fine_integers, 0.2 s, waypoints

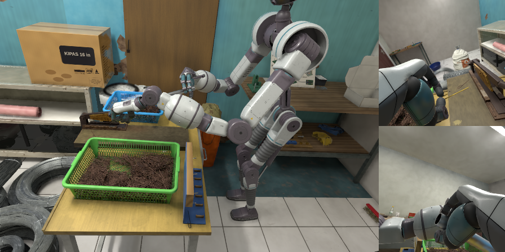R 530 125 292, -11 87 -48, 36 48 80, 25, tips 22 35 153, 30 80 154, 6 81 154. L 891 248 161, 27 -19 -95, -95 -20 -23, 0, tips 24 -44 133, 28 -67 136, 9 -55 81. Base. Camera 634 1310 816, -8 -85 -53, -100 5 8
53043,12462,29203,-3848,-24555,-14209,2479,2153,3539,15292,2988,8030,15434,600,8086,15419,89080,24800,16130,-23621,19652,-5134,0,2441,-4412,13344,2775,-6729,13582,907,-5472,8146,0,0,0

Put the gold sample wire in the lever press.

53080,12404,29308,-3829,-24600,-14103,976,2156,3958,15210,2975,7993,15450,603,8103,15426,93427,22403,13154,-23223,19798,-5321,15,2508,-4728,13201,2845,-6379,13405,903,-5471,8173,-5,15,0
